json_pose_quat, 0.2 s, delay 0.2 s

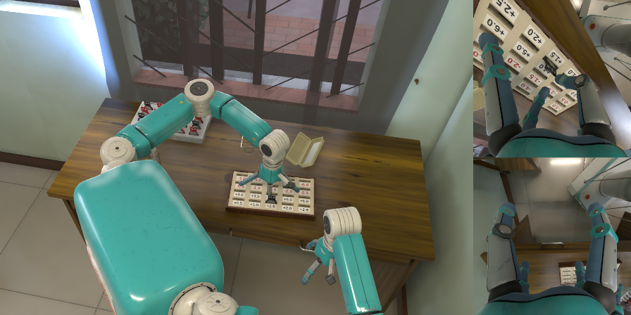R 397 -278 181, 0 0 -100, 0 100 0, 126, tips 0 -73 123, 72 0 123, 0 72 123, -72 0 123. L 463 67 94, 0 0 -100, -63 -77 0, 17, tips 0 15 123, 91 0 113, 0 -15 123, -95 0 110. Base. Camera -80 -592 1197, 35 56 -75, 85 -53 0
{"right": {"position": [0.397, -0.278, 0.181], "rotation": [0.001, 0.000, -1.000, 0.000], "gripper": 0.126, "thumb": [0.000, -0.073, 0.123], "index": [0.072, 0.000, 0.123], "middle": [0.000, 0.072, 0.123], "ring": [-0.072, 0.000, 0.123]}, "left": {"position": [0.463, 0.067, 0.094], "rotation": [0.001, -0.942, 0.336, 0.002], "gripper": 0.017, "thumb": [0.000, 0.015, 0.123], "index": [0.091, 0.000, 0.113], "middle": [0.000, -0.015, 0.123], "ring": [-0.095, 0.000, 0.110]}, "base": [0.000, 0.000, 0.000]}

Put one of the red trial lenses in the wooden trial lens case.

{"left": {"position": [0.441, 0.145, 0.108], "rotation": [0.001, -0.941, 0.337, 0.002], "index": [0.094, 0.000, 0.110], "ring": [-0.097, 0.000, 0.108]}}
